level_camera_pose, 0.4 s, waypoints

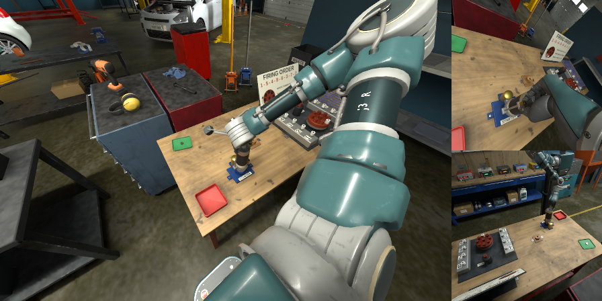R 48 493 419, 1 100 0, 20 0 98, 0, tips 15 35 124, 16 57 125, 7 45 63, -10 42 56, -22 41 51. Base. Head -38 50. Camera 1552, 0 77 64, 100 0 0
R512623355501600500520500598000t500500500i500500500m500500500r500500500l500500500 B500500500 E500500

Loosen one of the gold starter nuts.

R512623355501600500482500598000t502522492i504479491m500501500r499502499 E501500
